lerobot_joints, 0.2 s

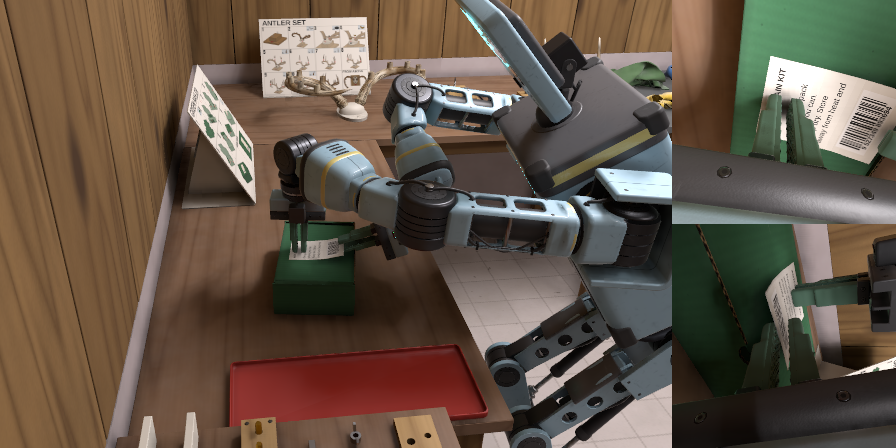R joints 136 -1 -117 112 -150 96 35, 542 39 96, 94 -1 -34, 34 -1 94, 10. L joints 126 4 -89 52 -88 94 -43, 638 38 88, 0 0 -100, -100 1 0, 7. Torso joints 321. Base. Camera 550 1204 791, 1 -87 -49, -100 -1 1
{"right_j1.pos": 136.3, "right_j2.pos": -0.7, "right_j3.pos": -117.2, "right_j4.pos": 112.4, "right_j5.pos": -150.0, "right_j6.pos": 95.7, "right_j7.pos": 35.2, "right_grip.pos": 9, "left_j1.pos": 126.4, "left_j2.pos": 4.1, "left_j3.pos": -88.6, "left_j4.pos": 51.9, "left_j5.pos": -88.0, "left_j6.pos": 93.5, "left_j7.pos": -42.8, "left_grip.pos": 6, "t1.pos": 321.1, "forward.pos": 0.0, "left.pos": 0.0, "turn_left.pos": 0.0}

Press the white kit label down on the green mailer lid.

{"right_j1.pos": 136.4, "right_j2.pos": -0.5, "right_j3.pos": -117.2, "right_j4.pos": 112.4, "right_j5.pos": -149.9, "right_j6.pos": 95.5, "right_j7.pos": 35.1, "right_grip.pos": 14, "left_j1.pos": 125.9, "left_j2.pos": 4.0, "left_j3.pos": -88.8, "left_j4.pos": 51.8, "left_j5.pos": -88.0, "left_j6.pos": 93.2, "left_j7.pos": -42.9, "left_grip.pos": 8, "t1.pos": 320.8, "forward.pos": 0.1, "left.pos": 0.0, "turn_left.pos": 0.0}
